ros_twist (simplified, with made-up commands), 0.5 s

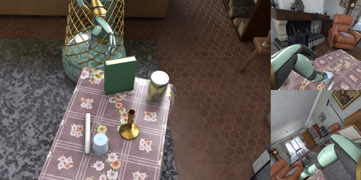R 406 77 897, 42 91 -2, 89 -40 23, 81, tips 13 -10 103, 18 89 104, 3 90 105. L 440 362 739, 77 12 -63, 16 -99 1, 49, tips 13 -9 105, 18 -70 105, 4 -71 105. Camera 1057 826 1496, -56 -27 -78, -53 85 9

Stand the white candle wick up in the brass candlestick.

right_twist: {linear: {x: 0.001, y: 0.000, z: 0.000}, angular: {x: 0.00, y: 0.00, z: 0.00}}
right_gripper: {position: 0.081}
right_thumb: {thumb_x: 0.000, thumb_y: 0.000, thumb_z: 0.000}
right_index: {index_x: 0.000, index_y: 0.000, index_z: 0.000}
right_middle: {middle_x: 0.000, middle_y: 0.000, middle_z: 0.000}
left_twist: {linear: {x: 0.134, y: 0.012, z: -0.178}, angular: {x: 0.00, y: 0.35, z: 0.34}}
left_gripper: {position: 0.050}
left_thumb: {thumb_x: 0.000, thumb_y: 0.000, thumb_z: 0.000}
left_index: {index_x: 0.000, index_y: 0.000, index_z: 0.000}
left_middle: {middle_x: 0.000, middle_y: 0.000, middle_z: 0.000}
